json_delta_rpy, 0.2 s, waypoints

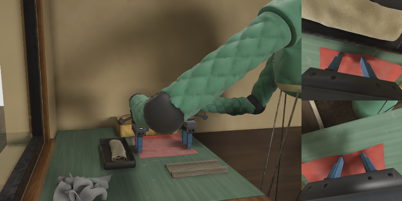R 537 -45 16, 0 0 -100, -62 79 0, 54. L 720 102 16, 0 0 -100, 61 -79 0, 54. Base. Camera 141 1219 467, 41 -89 -18, -91 -42 1

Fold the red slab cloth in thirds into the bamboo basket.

{"right": {"position": {"x": 0.2, "y": -0.2, "z": 0.4}}, "left": {"position": {"x": 0.3, "y": -0.1, "z": 0.3}, "rotation": {"roll": 0.0, "pitch": -0.1, "yaw": 0.0}}}
